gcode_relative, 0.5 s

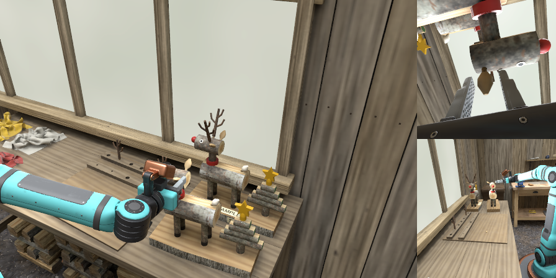R 490 -443 297, 98 17 -12, -17 99 -1, 37. Base. Camera -168 -979 930, 73 47 -50, 55 -84 1

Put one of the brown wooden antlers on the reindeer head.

G91 G1 X-54.5 Y37.8 Z-1.0 A0.6 B4.9 C-0.2 S37.5
